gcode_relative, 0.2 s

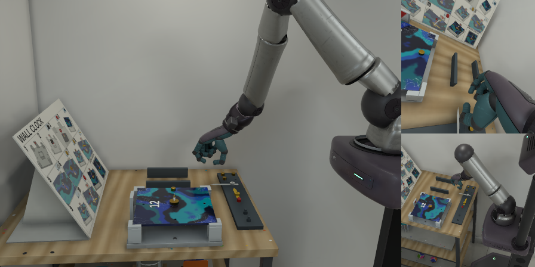R 433 -284 928, 0 0 -100, 90 -44 0, 12, tips 17 28 106, 17 66 108, 6 44 74, -10 41 66, -21 39 60. Base. Camera 599 789 1352, -12 -95 -28, -99 11 4

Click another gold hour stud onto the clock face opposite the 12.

G91 G1 X-36.1 Y-34.4 Z-2.0
